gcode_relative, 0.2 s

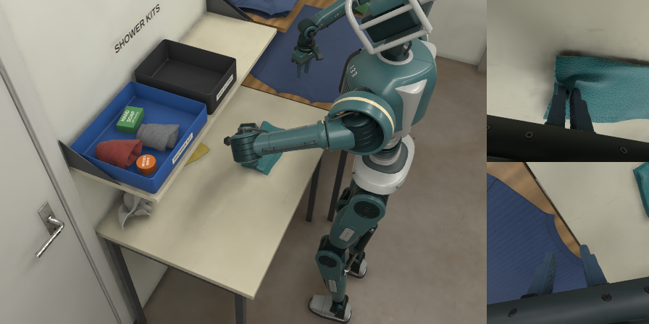R 389 -331 938, -1 1 -100, 33 94 1, 34. L 419 82 811, 0 -23 -97, 0 -97 23, 8. Base. Camera -87 1227 2255, 28 -59 -76, -91 -42 -1

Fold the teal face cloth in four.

T2 G91 G1 X0.0 Y0.0 Z0.0 A0.0 B0.0 C0.0 S33.8
